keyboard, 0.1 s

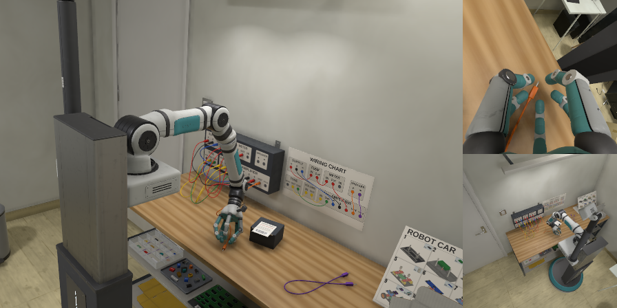R 53 880 1376, -17 66 -73, -88 23 41, 43, tips 0 -29 147, 27 -9 146, 17 23 147, -18 25 147, -29 -10 146. Base. Camera 1688, 3 34 94, 100 -9 0

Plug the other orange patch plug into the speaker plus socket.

> f1 x1
